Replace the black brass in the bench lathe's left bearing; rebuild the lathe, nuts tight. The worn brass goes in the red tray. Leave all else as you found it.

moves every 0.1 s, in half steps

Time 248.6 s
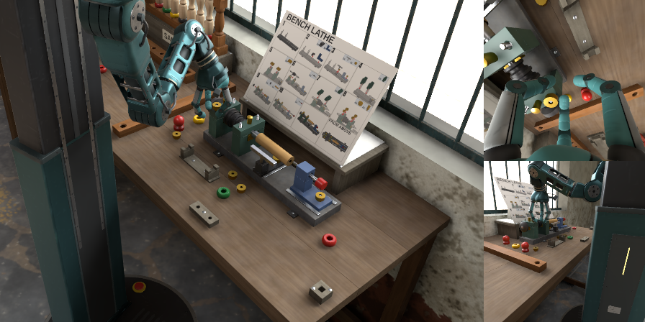C539 R490732595500600500405500531036t500474652i523513652m477513653e455694540

hold
R528500511
R551500525
R535498544
R526496563
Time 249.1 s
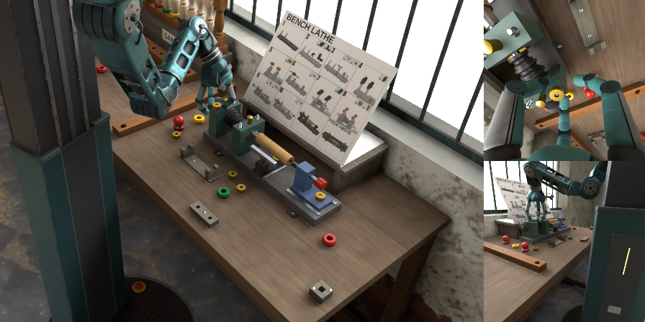C539 R494731601500600500405500530037t500474652i523513652m475514653e457691545

R498500552
R461504524
R448500484
R450498454
R479502440t500512497
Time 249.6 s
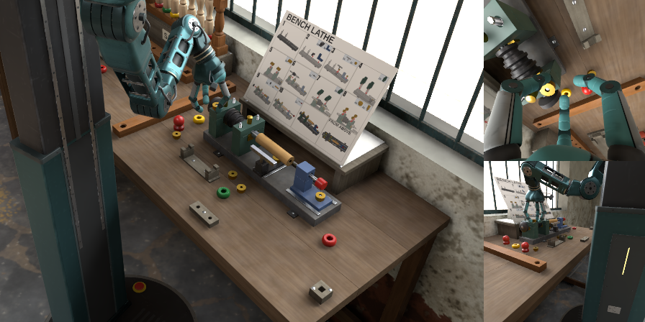C539 R487731600500600500405500531039t500470653i523513652m477513653e454691545

R517500451t500512497
R551502481t500502500
R561504516
R537502544t500498501
R526496561
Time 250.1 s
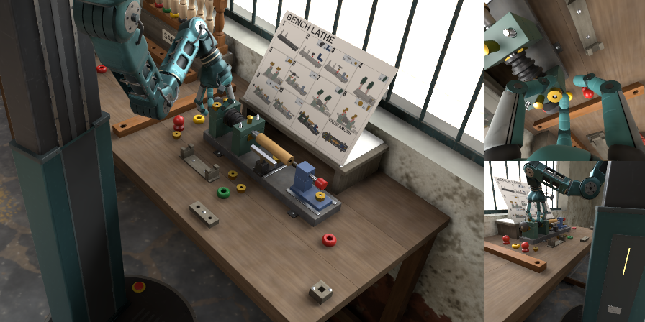C539 R493731600499600500404500529035t500475652i523513652m478513652e457691545

R503498555
R465506524
R451502487
R450498456
R475500441t500511497
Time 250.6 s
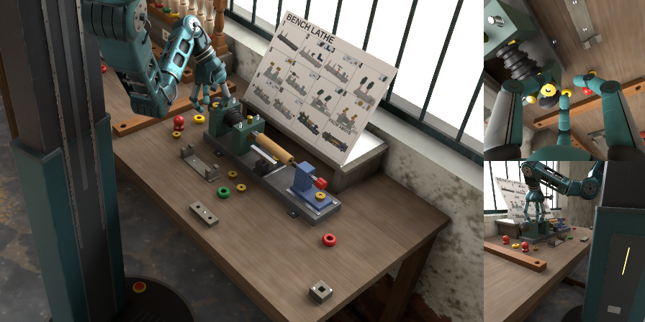C539 R487731600500600500405500531038t500470654i523513652m477513653e454691545

R516498452t500511497
R551502481t500503499
R562504514t500499500
R539502543
R524498562
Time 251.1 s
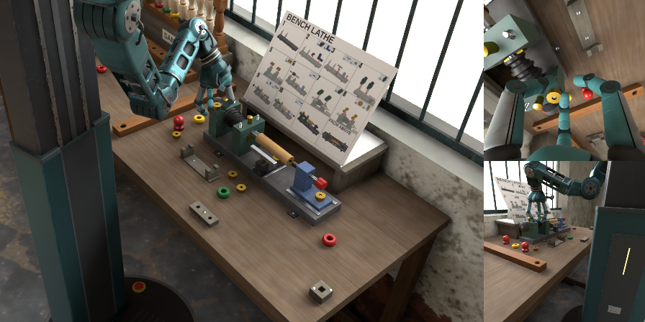C539 R492732599498600498404499529029t500474652i523513652m485508650e457692545

R504498559m493504502
R476504534m494504501
R456504492m498501500
R449498460t500506499
R466500447t500510498
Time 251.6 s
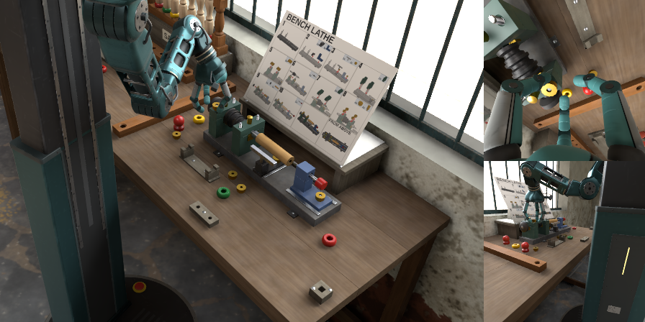C539 R488732600500600500405500531039t500470653i523513652m476514652e454691545

R497498461t500512497
R523502493t500503499
R532504524499498502500t500499500
R530502531498488501500
R521500523500474500500
